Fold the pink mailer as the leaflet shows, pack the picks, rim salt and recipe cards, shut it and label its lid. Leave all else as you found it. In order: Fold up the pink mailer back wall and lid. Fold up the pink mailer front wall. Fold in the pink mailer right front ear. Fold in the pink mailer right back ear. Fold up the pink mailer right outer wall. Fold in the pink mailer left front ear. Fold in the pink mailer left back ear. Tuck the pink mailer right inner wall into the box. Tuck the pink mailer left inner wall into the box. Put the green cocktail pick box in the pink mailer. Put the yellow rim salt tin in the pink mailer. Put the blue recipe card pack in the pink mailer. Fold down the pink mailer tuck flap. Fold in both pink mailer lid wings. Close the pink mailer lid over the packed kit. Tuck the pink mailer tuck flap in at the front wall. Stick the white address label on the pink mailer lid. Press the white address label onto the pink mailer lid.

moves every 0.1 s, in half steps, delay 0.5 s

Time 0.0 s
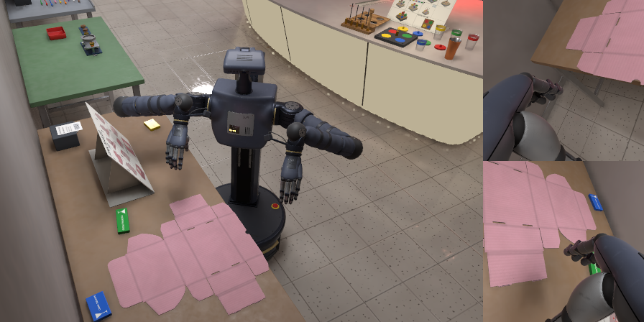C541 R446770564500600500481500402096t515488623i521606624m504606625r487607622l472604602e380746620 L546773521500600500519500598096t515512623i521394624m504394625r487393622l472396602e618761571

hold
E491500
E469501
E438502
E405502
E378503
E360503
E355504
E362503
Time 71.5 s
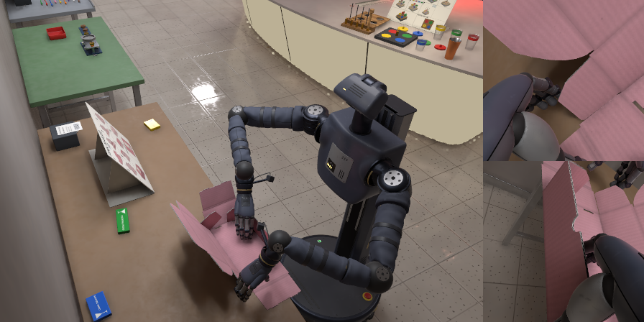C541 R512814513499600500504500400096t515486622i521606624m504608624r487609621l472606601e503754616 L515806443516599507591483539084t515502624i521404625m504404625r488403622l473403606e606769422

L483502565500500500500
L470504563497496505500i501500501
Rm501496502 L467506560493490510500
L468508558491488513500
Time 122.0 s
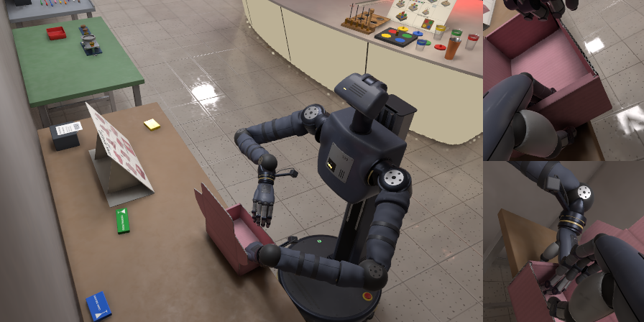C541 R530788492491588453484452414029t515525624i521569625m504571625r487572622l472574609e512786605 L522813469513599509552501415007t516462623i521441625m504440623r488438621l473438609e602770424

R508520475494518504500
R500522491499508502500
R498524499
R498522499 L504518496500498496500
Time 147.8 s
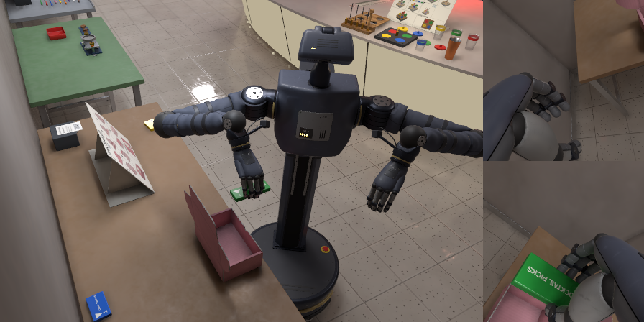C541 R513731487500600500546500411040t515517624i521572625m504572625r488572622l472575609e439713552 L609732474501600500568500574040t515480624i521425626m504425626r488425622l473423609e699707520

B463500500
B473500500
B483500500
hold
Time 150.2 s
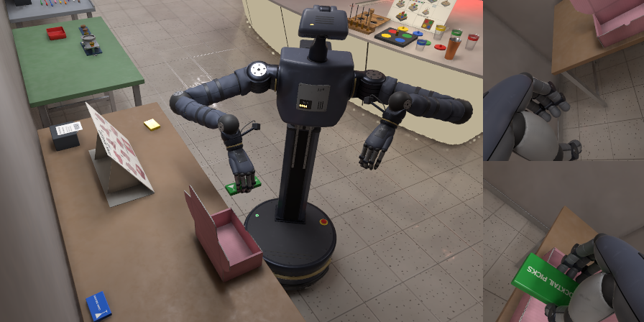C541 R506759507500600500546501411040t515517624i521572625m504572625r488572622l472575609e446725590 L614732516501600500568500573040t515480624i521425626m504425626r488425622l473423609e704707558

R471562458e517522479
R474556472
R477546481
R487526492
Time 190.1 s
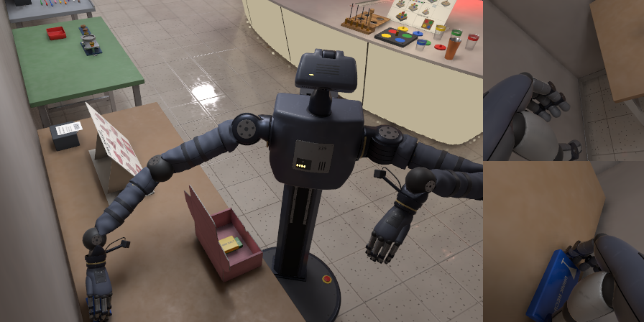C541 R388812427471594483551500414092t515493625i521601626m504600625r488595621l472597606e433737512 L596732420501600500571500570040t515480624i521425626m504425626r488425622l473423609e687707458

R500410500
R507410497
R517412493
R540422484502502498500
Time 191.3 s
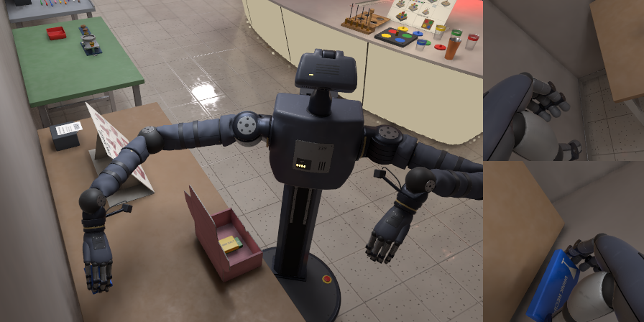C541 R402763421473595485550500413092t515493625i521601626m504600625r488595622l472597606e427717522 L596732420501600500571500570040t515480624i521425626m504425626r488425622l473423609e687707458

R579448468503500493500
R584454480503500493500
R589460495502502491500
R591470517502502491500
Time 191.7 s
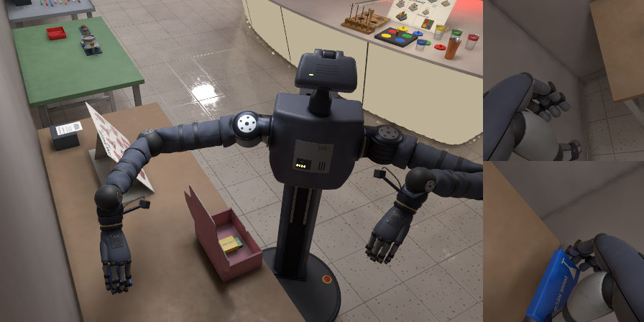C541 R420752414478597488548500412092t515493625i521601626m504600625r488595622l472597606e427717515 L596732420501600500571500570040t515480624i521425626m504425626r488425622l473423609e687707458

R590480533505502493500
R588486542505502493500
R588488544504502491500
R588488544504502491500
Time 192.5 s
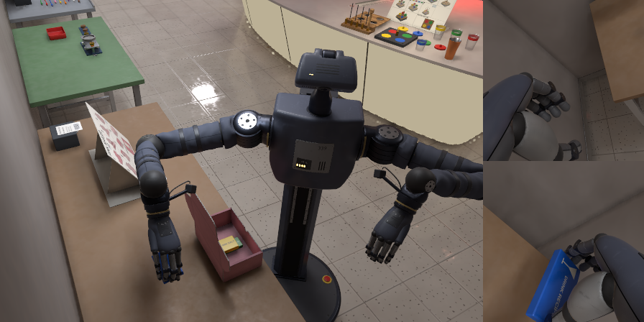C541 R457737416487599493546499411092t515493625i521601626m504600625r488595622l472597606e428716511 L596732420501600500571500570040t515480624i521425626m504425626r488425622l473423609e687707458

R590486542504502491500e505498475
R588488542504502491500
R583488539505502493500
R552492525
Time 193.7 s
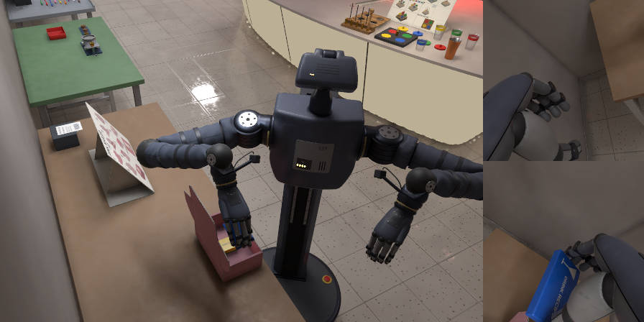C541 R500731437500600500542500409092t515493625i520601626m503599626r488595622l472597606e430715502 L596732420501600500571500570040t515480624i521425626m504425626r488425622l473423609e687707458

R496500503 B500500469
L496500501 B500500461
B500500454
R498498501 B500500447
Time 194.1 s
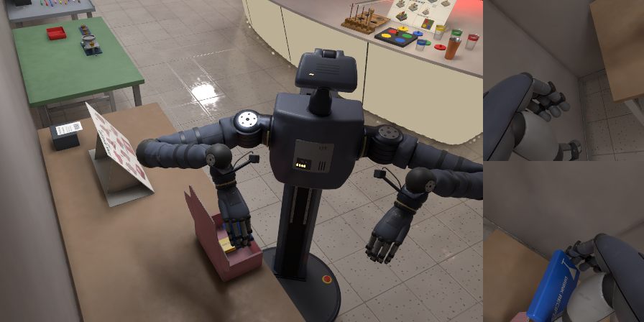C541 R500731437500600500541500409092t515493624i520601626m503599626r488595622l472597606e429715504 L595732420500600500572500570040t515480624i521425626m504425626r488425622l473423609e686707457

B500500441
L498498501 B500500435
R499500503500502500500t499515503i500493502m501493500 B500500429
B500500425
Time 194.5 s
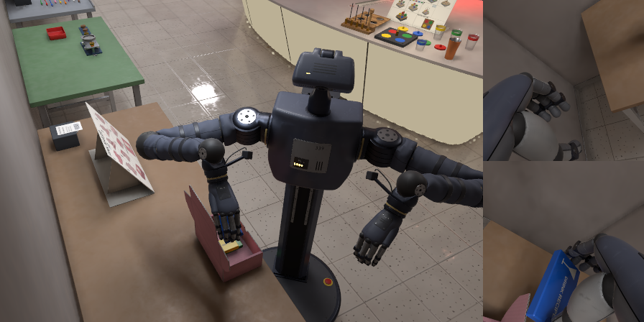C541 R491731445500600500532500405092t515493624i520601626m504599626r488595622l472597606e427715520 L584732418500600500578500562040t515480624i521425626m504425626r488425622l473423609e677707444

B500500422
B500500420
B500500418
B500500417
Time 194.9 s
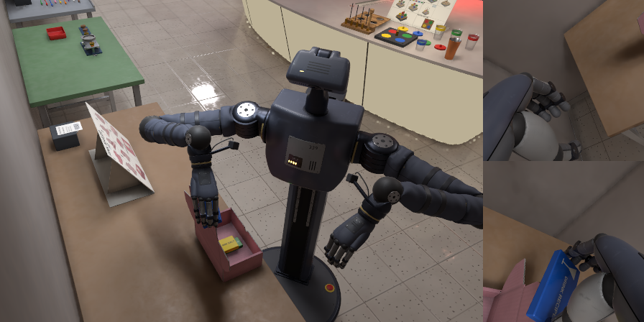C541 R476731460500600500514500401092t515493624i520601626m504599626r488595622l472597606e427715547 L562732417500600500588500547040t515480624i521425626m504425626r488425622l473423609e658707424

B500500417
B500500419
B500500421
B500500424
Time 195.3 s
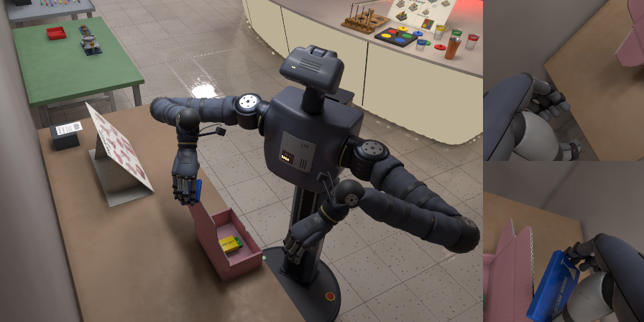C541 R461731484500600500490500401093t514493624i521601626m504599626r488595622l472597606e435715580 L535732421500600500597500525040t515480624i521425626m504425626r488425622l473423609e629707406

B500500429
B500500434
B500500440
B500500446
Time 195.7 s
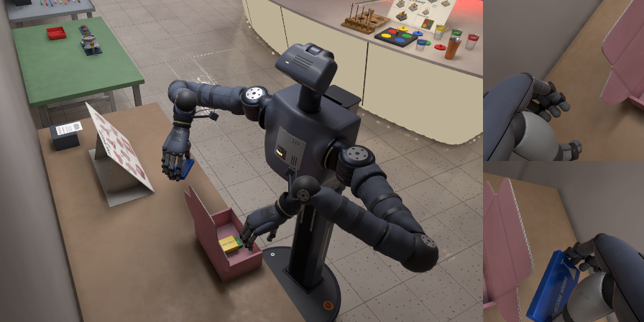C541 R452731511500600500466500406093t514493624i521601626m504599626r488595622l472597606e450715611 L509732432500600499600500501040t515480624i521425626m504425626r488425622l473423609e597707394

Rt501515503 B500500454
R501498498 B500500461
B500500469
B500500478
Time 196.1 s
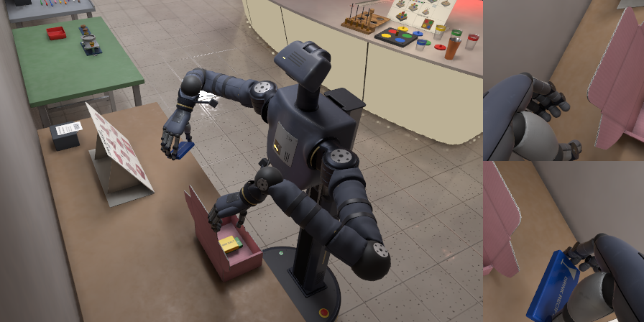C541 R450731536500600500447500415093t514493624i521601626m504599626r488595622l472597606e469715633 L489732447500600499598500480040t515480624i521425626m504425626r488425622l473423609e568707391

R500500498 L502500499 B500500487
R501500496502498500500 L503500497 B499500496
B492500505
R500498498500500500500 B479500514
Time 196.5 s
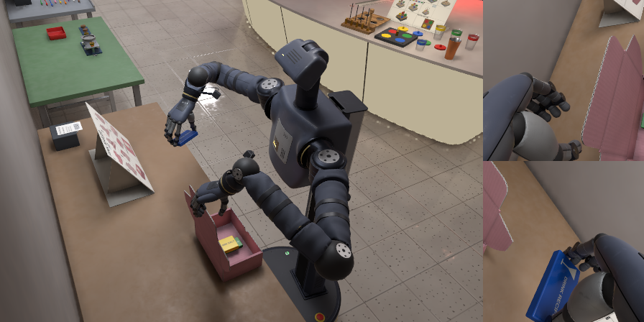C541 R452731551500600500436500423093t515493624i521601626m504599626r488595622l472597606e481715644 L478732458500600499594500467040t515480624i521425626m504425626r488425622l473423609e551707392

B464499523
B453499530
R514494502 B445498534
L506498500 B440498537
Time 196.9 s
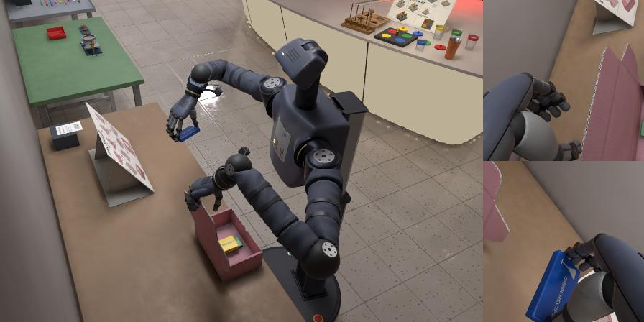C541 R453731555500600500434500425093t515493624i521601626m504599626r488595622l472597606e484715645 L476732461500600499593500464040t515480624i521425626m504425626r488425622l473423609e550707393

B439498537
B443498534
L499500502 B450499531
B460499524
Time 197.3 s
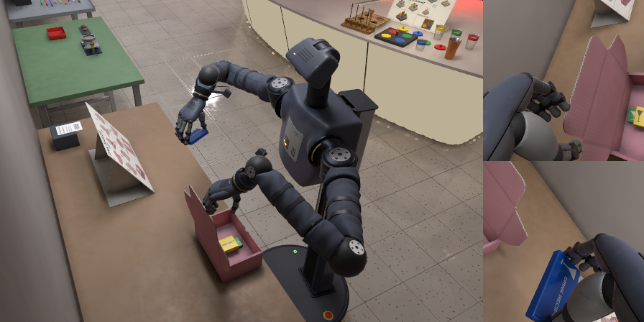C541 R467731551500600500439500420093t515493624i521601626m504599626r488595622l472597606e493715643 L498732459500600499595500470040t515480624i521425626m504425626r488425622l473423609e579707397

B473499517
L491502500 B487500508
R490504497
L490504497
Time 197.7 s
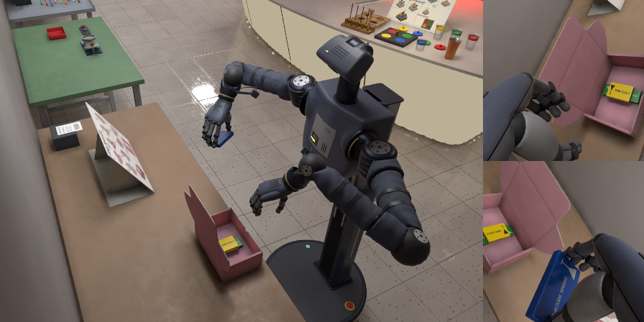C541 R491731547499600500449500414093t515493624i521601626m504599626r488595622l472597606e505715642 L531732459500600499598500481040t515480624i521425626m504425626r488425622l473423609e618707406

hold
hold
hold
hold
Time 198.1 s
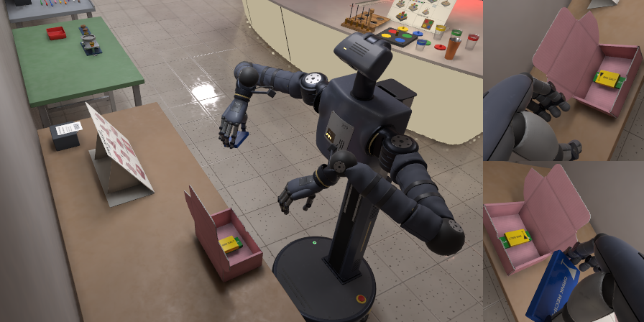C541 R500731547499600500452500412093t515493624i521601626m504599626r488595622l472597606e509715642 L544731460500600499599500485040t515480624i521425626m504425626r488425622l473423609e628707410

hold
hold
hold
R500524471500486504500
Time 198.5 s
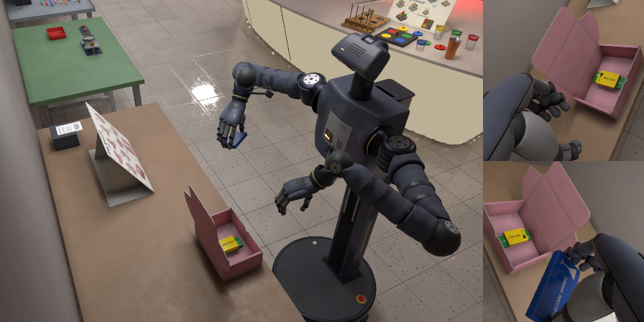C541 R499731547500600500452500412093t515493624i521601626m504599626r488595622l472597606e509715642 L543732460500600499599500485040t515480624i521425626m504425626r488425622l473423609e628707409

R497552441499472511500
R493564426500466513500
R493564426500466513500
R494564429500468513500
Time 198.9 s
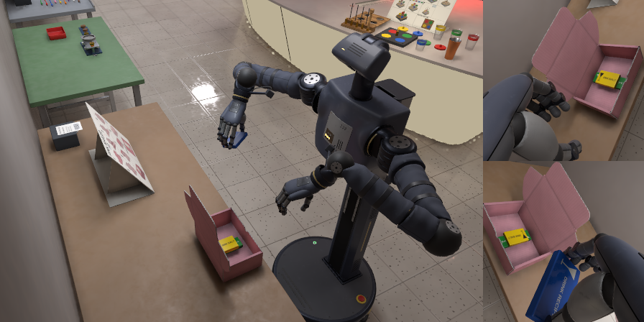C541 R499731547500600500452500412093t515493624i521601626m504599626r488595622l472597606e509715642 L543732460500600499599500485040t515480624i521425626m504425626r488425622l473423609e628707409

R498562430500468513500t501515503i500494502m499493501
R498562430498466513500
R494564429498466513500
R494564429500466513500
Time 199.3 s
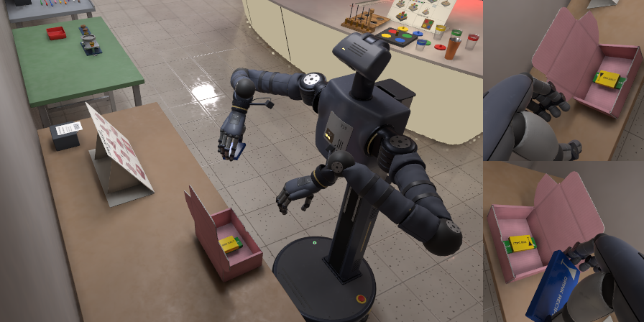C541 R498742534493600499470497404093t515493624i521601626m504599626r488595622l472597606e504723632 L543732460500600499599500485040t515480624i521425626m504425626r488425622l473423609e628707409

R494562429500466513500
R494562430498466513500
R495562431498468513500
R495562431498468513500
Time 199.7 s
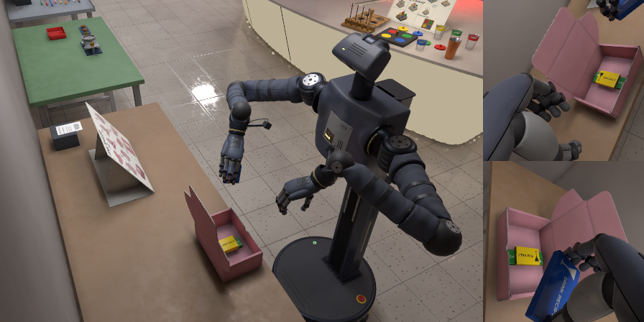C541 R497756519484599497495496400093t516492624i521601626m503599626r488595622l472597606e501731620 L543732460500600499599500485040t515480624i521425626m504425626r488425622l473423609e628707409

R495562431498468513500
R492560438499470511500
R489556448499476511500
R484552464499486506500t499515503m501494500e504510464
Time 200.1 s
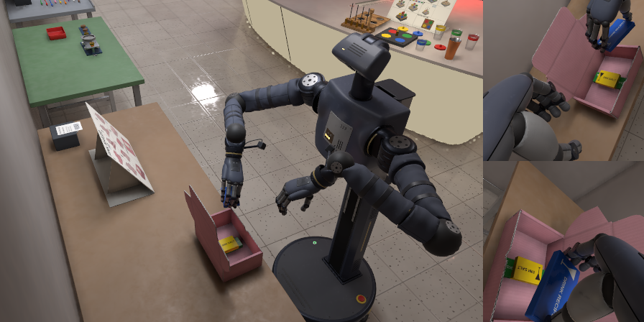C541 R495769504477597492521497402093t516492624i521601626m503599626r488595622l472597606e500738607 L543732460500600499599500485040t515480624i521425626m504425626r488425622l473423609e628707409

R484546479499494502500
R486524491
hold
R500498500499500502500
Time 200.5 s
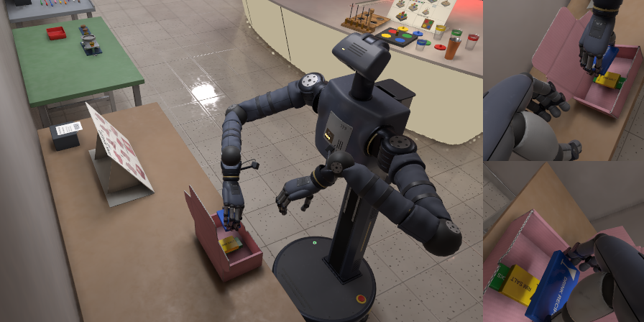C541 R494783489471595486542500409093t516492624i521601626m503599626r488595622l472597606e501742594 L543732460500600499599500485040t515480624i521425626m504425626r488425622l473423609e628707409

R502500501
hold
hold
hold
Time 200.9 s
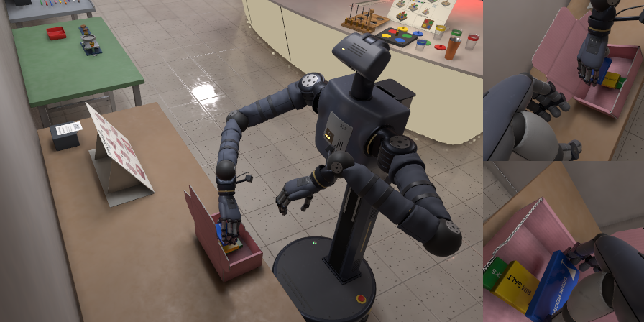C541 R490790485470594484546500411093t515492624i521601626m504599626r488595622l472597606e501744591 L543732460500600499599500485040t515480624i521425626m504425626r488425622l473423609e628707409

R499498502
hold
hold
hold
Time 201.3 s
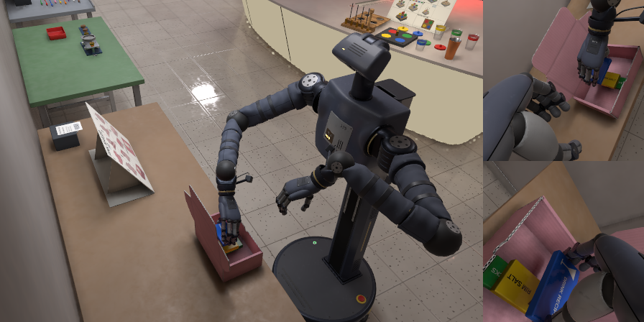C541 R491790485469594484546500411093t515492624i521601626m504599626r488595622l472597606e501744591 L543732460500600499599500485040t515480624i521425626m504425626r488425622l473423609e628707409

R504526502
R505552503500502500500
R504560502
R500550500
R500538500
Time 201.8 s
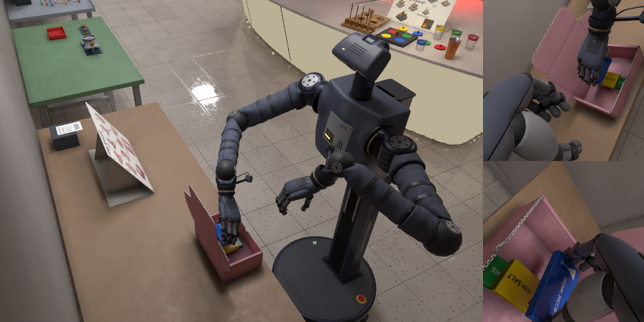C541 R491790485469594484546500411093t515492624i521601626m504599626r488595622l472597606e501744591 L543732460500600499599500485040t515480624i521425626m504425626r488425622l473423609e628707409

R502526501t500511502i500496501m500495500
Rt500504501i500499500m500498500
Rt500499500i500501500m500501500r500501500l500501500
Rt500498499i500502499m500503500r500503500l500502499
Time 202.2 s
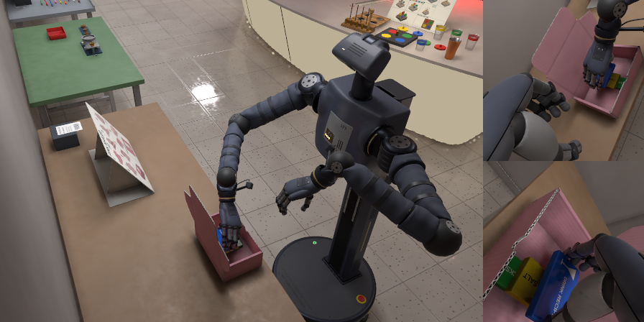C541 R491802485469594485546500411093t515492624i521601626m504599626r488595622l472597606e504749591 L543732460500600499599500485040t515480624i521425626m504425626r488425622l473423609e628707409

R499502502t500498499i500504498m500504500r500504500l500503499
Rt500497499i500507497m500505500r500505500l500504498
Rt501491496i500514494m500510496r500516496l500511494
Rt500492496i501516492m500509496
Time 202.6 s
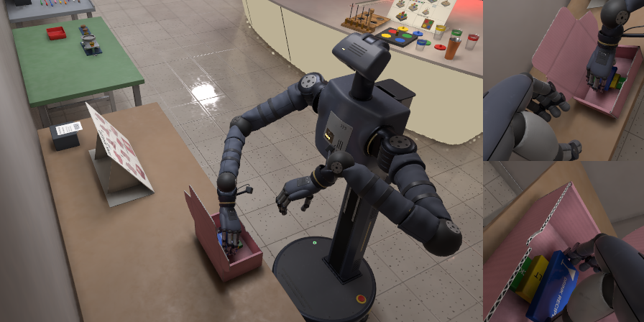C541 R491805485469594484546500411095t515490624i521601626m504599626r488595622l472597606e505750591 L543732460500600499599500485040t515480624i521425626m504425626r488425622l473423609e628707409

Rt500495497i501513494m500507496
Ri501506497l500504497
Rl500503498
Rm500501500
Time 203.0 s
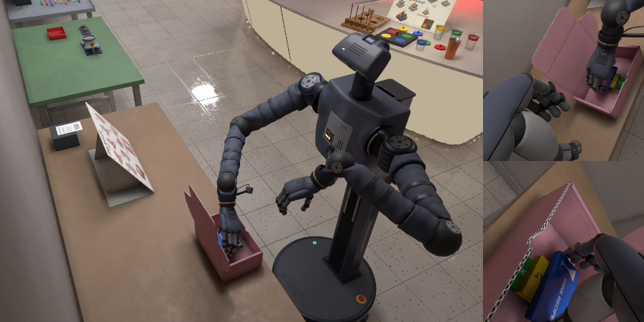C541 R491805486469594484546500411096t515488623i521602625m504604626r488600622l472600605e505750591 L543732460500600499599500485040t515480624i521425626m504425626r488425622l473423609e628707409

R500496500i500503498
R500482500
R500462500
R500438500
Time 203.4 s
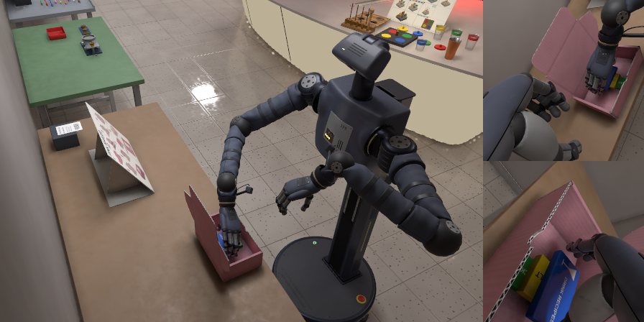C541 R491805486469594485546500411096t515481619i521612622m504612622r488614618l472610599e505750591 L543732460500600499599500485040t515480624i521425626m504425626r488425622l473423609e628707409

R500418500
R500410504501502498500
R502410514500506496500
R504418538499518493500e484464539
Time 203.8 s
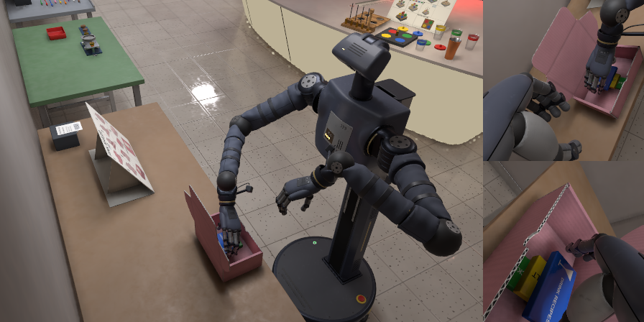C541 R491801486469594485546500411096t515481619i521611622m504613622r488614618l472611598e504749591 L543732460500600499599500485040t515480624i521425626m504425626r488425622l473423609e628707409

R508426562501528489500
R510432576500534487500
R509434578500536487500
R509436578500536487500
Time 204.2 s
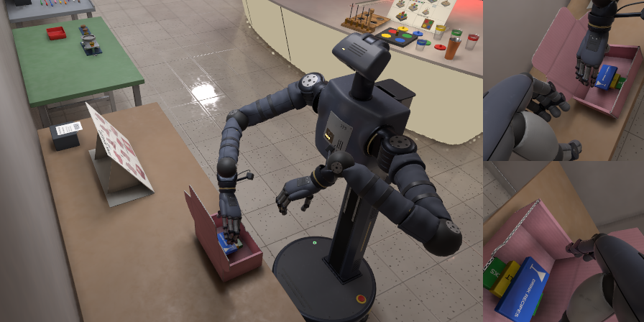C541 R491783487470594485544500410096t515481619i521611622m504613622r488614618l472611598e500742593 L543732460500600499599500485040t515480624i521425626m504425626r488425622l473423609e628707409

R509436578501536485500
R509436578501536485500
R509436578502536486500
R508434579502536486500
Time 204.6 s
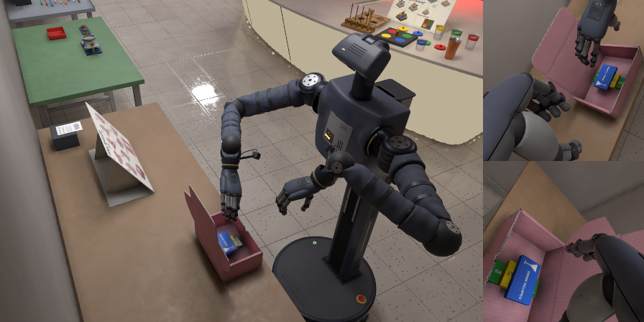C541 R493768502475597491521496402096t515481619i521611622m504613622r488614618l472611598e499736607 L543732460500600499599500485040t515480624i521425626m504425626r488425622l473423609e628707409

R508434579501536485500
R508436579501534485500
R508436579500534487500
R508434579500536487500
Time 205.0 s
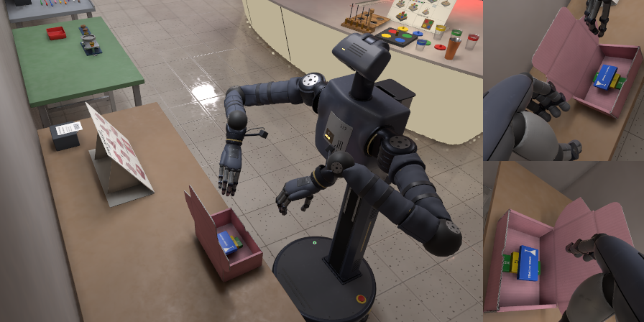C541 R496754519484599496494495400096t515481619i521611622m504613622r488614618l472611598e501729622 L543732460500600500599500485040t515480624i521425626m504425626r488425622l473423609e628707409

R509438573501534485500
R505462545503520490500
R501486516502506496500
hold
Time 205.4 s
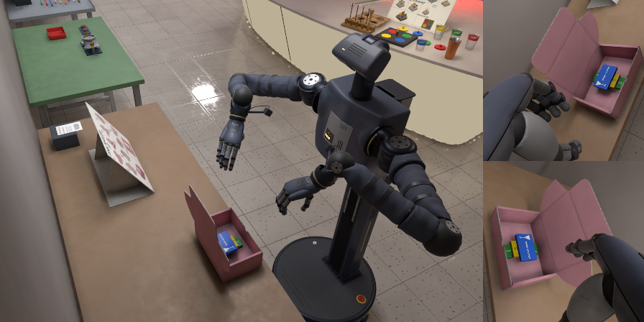C541 R498740537493600499467497406096t515481619i521611622m504613622r488614618l472611598e505720635 L543732460500600500599500485040t515480624i521425626m504425626r488425622l473423609e628707409

hold
hold
R500500500
R500504500 L502502501
